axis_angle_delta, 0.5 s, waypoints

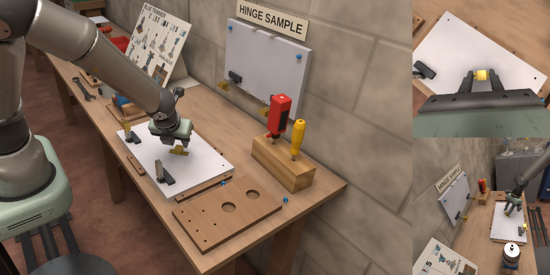R 453 -107 60, 38 33 -86, 65 -76 0, 36. Camera 90 -778 624, 46 67 -58, 83 -56 1

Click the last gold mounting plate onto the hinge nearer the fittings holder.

position: 0.0 0.0 -2.3; rotation: -0.24 -0.02 0.97 0.3
